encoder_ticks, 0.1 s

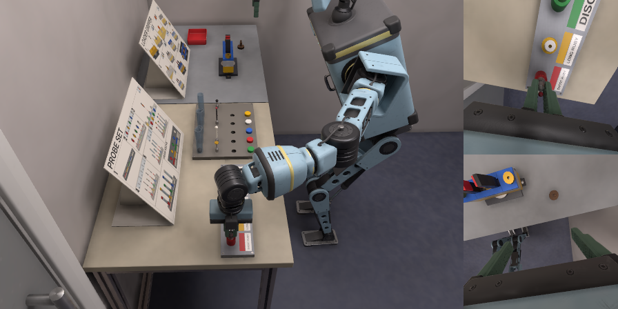R joints 24 110 19 113 115 -96 28, 380 -441 217, 0 0 -100, 0 -100 0, 110. L joints 127 66 -108 51 -81 86 74, 510 660 54, 0 0 -100, -100 0 0, 11. Torso joints 404. Base. Camera 516 1237 935, -1 -71 -70, -100 2 0
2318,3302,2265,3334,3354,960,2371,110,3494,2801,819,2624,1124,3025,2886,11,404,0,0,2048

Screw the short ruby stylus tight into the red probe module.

2318,3303,2266,3334,3354,960,2370,110,3491,2801,823,2624,1123,3025,2551,0,404,0,0,2048
